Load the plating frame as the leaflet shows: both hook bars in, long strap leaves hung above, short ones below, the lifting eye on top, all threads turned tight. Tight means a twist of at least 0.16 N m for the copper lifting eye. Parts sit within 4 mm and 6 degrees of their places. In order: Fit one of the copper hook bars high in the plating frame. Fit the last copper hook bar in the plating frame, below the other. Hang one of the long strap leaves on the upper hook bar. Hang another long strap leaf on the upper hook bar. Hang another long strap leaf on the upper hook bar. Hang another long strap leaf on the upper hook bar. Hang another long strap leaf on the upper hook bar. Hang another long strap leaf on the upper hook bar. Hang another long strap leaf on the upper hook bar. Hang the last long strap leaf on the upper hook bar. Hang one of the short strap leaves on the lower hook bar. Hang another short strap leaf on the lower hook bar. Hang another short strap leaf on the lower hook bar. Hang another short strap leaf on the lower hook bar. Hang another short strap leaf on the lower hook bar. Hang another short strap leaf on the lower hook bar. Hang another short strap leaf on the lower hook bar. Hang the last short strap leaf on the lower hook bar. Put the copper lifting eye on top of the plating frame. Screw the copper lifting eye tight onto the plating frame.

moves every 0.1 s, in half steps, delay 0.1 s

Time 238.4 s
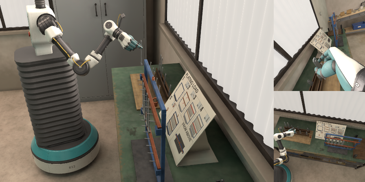C530 R501645639583555507510499400008t514530624i515564625m506544567r491541560l479540554e408678643

R494492486501500498500
hold
hold
hold
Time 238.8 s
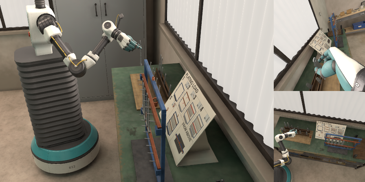C530 R500644636584554508510499400008t514530624i515564625m506544567r491541560l479540554e404673632

hold
hold
hold
B499499500
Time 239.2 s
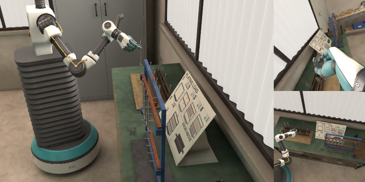C530 R500644636584554507510499400008t514530624i515564625m506544567r491541560l479540554e404673632

B498496500
B496492500
B494489500
B492487500
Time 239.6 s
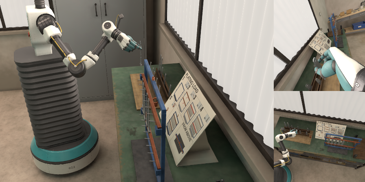C530 R500644634584554507510499400008t514530624i515564625m506544567r491541560l479540554e404673630

B490484500
B488481500
B487478500
B486476500
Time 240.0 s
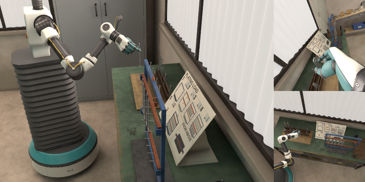C530 R498644625584554507510499400008t514530624i515564625m506544567r491541560l479540554e403673622

B484473501
B482471501
B481469500
B480467500
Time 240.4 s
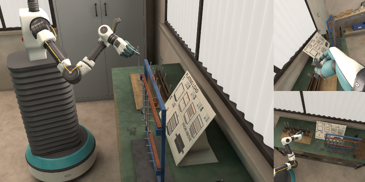C530 R496644612584554508510499400008t514530624i515564625m506544567r491541560l479540554e401673609

B479465500
B478464500
B477462500
B477461500
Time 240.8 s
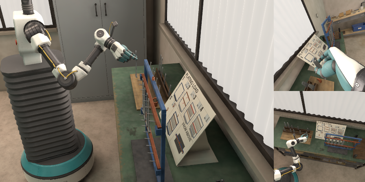C530 R493644597584554507510499400008t514530624i515564625m506544567r491541560l479540554e398673592

B476460500
B475459501
B475458501
B475458500
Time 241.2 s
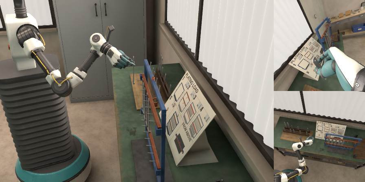C530 R489644575584554508510499400008t514530624i515564625m506544567r491541560l479540554e394673573

B475457500
B475458500
B474458500
B475458500
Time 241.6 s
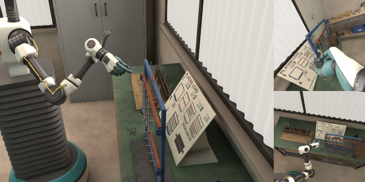C530 R486644554584554508510499400008t514530624i515564625m506544567r491541560l479540554e391673552

B475458501
B476460500
B477462500
B477462500
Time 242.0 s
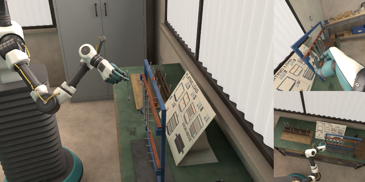C530 R482644534584554508510499400008t514530624i515564625m506544567r491541560l479540554e387673532

B478464501
B479465500
B481468500
B482470500
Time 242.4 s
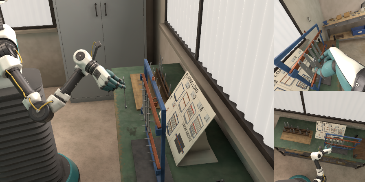C530 R479644517584554508510499401008t514530624i515564625m506544567r491541560l479540554e384673515

B483472500
B485474500
B486476501
B487479501
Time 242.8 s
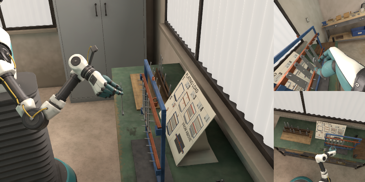C530 R477644503584554508510499401008t514530624i515564625m506544567r491541560l479540554e382673501

B489482500
Rt499504499r499501499l500501500 B491485500
B493488500
B495491500
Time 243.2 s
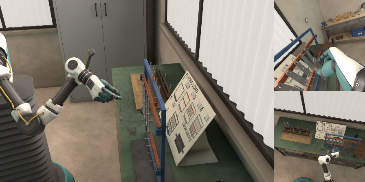C530 R476644495584554508510499401008t514530624i515564625m506544567r490542560l479540554e381673492

B496494500
hold
hold
Rt502504499
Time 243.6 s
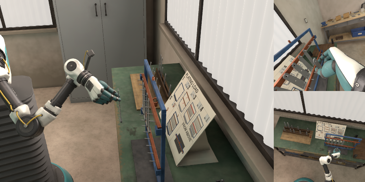C530 R475644493584554508510499401008t513530624i515564625m506544567r490542559l479541554e380673488

hold
hold
hold
hold
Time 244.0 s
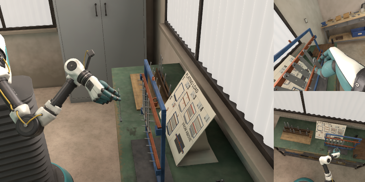C530 R475644493584554508510499401008t514530624i515563625m506544567r490542559l479541554e380673488

hold
R500496500
R508496486
R520496468
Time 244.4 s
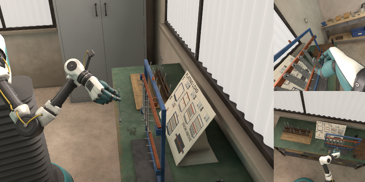C530 R476644492584554508510499401008t514530624i515563625m506544567r490542559l479541554e380673488

R534496448
R545498432
R552496426500502500500
R552496424
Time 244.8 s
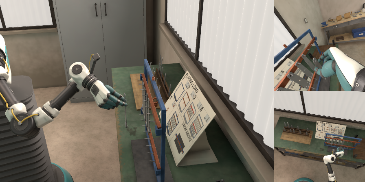C530 R483644482583555508510499401008t514530624i515563625m506544567r490542559l479541554e379667480

R553496428
R552498432
R549500454
R542502479
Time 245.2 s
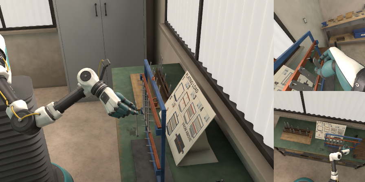C530 R494645467583555507509499400008t514530624i515563625m506544567r490542559l479541554e382661479

R526500497
R511498503
hold
R498496501
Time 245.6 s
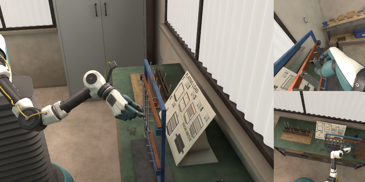C530 R499646466583555507509499400008t514530624i515563625m506544567r490542559l479541554e387662484

hold
hold
hold
hold
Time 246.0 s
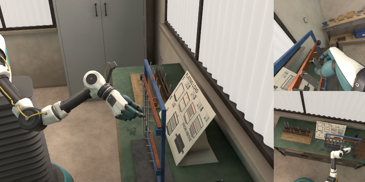C530 R499646466584555507509499400008t514530624i515563625m506544567r490542559l479541554e387662485

hold
R503494505
R507494506498500499500
R510496507
